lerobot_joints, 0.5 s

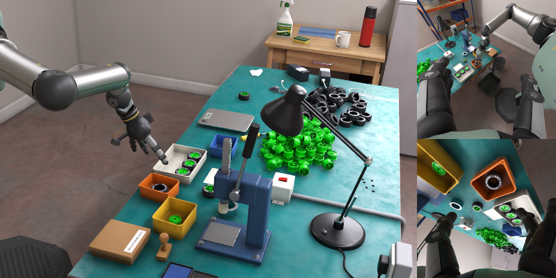R joints 87 75 -100 121 -67 -32 33, 507 -400 161, 42 -16 -89, -11 97 -22, 114, tips 0 -67 145, 23 102 129, 0 64 147, -23 102 129. L joints 158 59 -131 119 -8 53 -162, 414 69 615, -3 -87 -49, -99 7 -7, 126, tips 0 76 145, 23 -74 147, 0 -74 147, -23 -74 147. Torso joints 749. Camera 13 -1710 987, 41 78 -48, 89 -45 4
{"right_j1.pos": 86.7, "right_j2.pos": 74.5, "right_j3.pos": -99.6, "right_j4.pos": 120.9, "right_j5.pos": -67.1, "right_j6.pos": -31.6, "right_j7.pos": 32.6, "right_grip.pos": 90, "right_thumb_x.pos": 0.0, "right_thumb_y.pos": -67.0, "right_thumb_z.pos": 145.4, "right_index_x.pos": 23.0, "right_index_y.pos": 102.2, "right_index_z.pos": 129.2, "right_middle_x.pos": 0.0, "right_middle_y.pos": 64.2, "right_middle_z.pos": 147.1, "right_ring_x.pos": -23.0, "right_ring_y.pos": 102.2, "right_ring_z.pos": 129.2, "left_j1.pos": 158.2, "left_j2.pos": 59.4, "left_j3.pos": -130.7, "left_j4.pos": 119.2, "left_j5.pos": -8.4, "left_j6.pos": 52.8, "left_j7.pos": -162.3, "left_grip.pos": 100, "left_thumb_x.pos": 0.0, "left_thumb_y.pos": 75.8, "left_thumb_z.pos": 144.9, "left_index_x.pos": 23.0, "left_index_y.pos": -74.1, "left_index_z.pos": 146.5, "left_middle_x.pos": 0.0, "left_middle_y.pos": -74.1, "left_middle_z.pos": 146.5, "left_ring_x.pos": -23.0, "left_ring_y.pos": -74.1, "left_ring_z.pos": 146.5, "t1.pos": 748.5}

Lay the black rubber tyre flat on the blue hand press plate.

{"right_j1.pos": 84.9, "right_j2.pos": 69.0, "right_j3.pos": -99.4, "right_j4.pos": 108.9, "right_j5.pos": -68.7, "right_j6.pos": -19.5, "right_j7.pos": 28.5, "right_grip.pos": 64, "right_thumb_x.pos": 0.0, "right_thumb_y.pos": -53.0, "right_thumb_z.pos": 145.3, "right_index_x.pos": 23.0, "right_index_y.pos": 102.2, "right_index_z.pos": 128.9, "right_middle_x.pos": 0.0, "right_middle_y.pos": 43.5, "right_middle_z.pos": 146.6, "right_ring_x.pos": -23.0, "right_ring_y.pos": 102.2, "right_ring_z.pos": 128.9, "left_j1.pos": 158.2, "left_j2.pos": 59.4, "left_j3.pos": -130.7, "left_j4.pos": 119.2, "left_j5.pos": -8.4, "left_j6.pos": 52.8, "left_j7.pos": -162.3, "left_grip.pos": 100, "left_thumb_x.pos": 0.0, "left_thumb_y.pos": 75.8, "left_thumb_z.pos": 144.9, "left_index_x.pos": 23.0, "left_index_y.pos": -74.1, "left_index_z.pos": 146.5, "left_middle_x.pos": 0.0, "left_middle_y.pos": -74.1, "left_middle_z.pos": 146.5, "left_ring_x.pos": -23.0, "left_ring_y.pos": -74.1, "left_ring_z.pos": 146.5, "t1.pos": 748.5}
